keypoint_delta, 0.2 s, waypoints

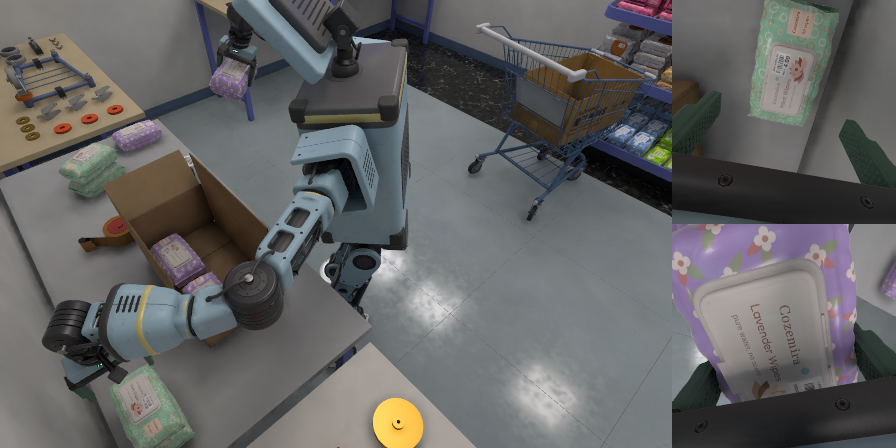R -352 671 1321, -30 95 6, -94 -30 17, 97. L -453 830 346, 0 100 1, -78 0 -63, 110. Base. Camera 1098, -1 73 68, 100 1 0

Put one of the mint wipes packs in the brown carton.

R500499500496498500505501499 L500540500498500500498500500 B500500500
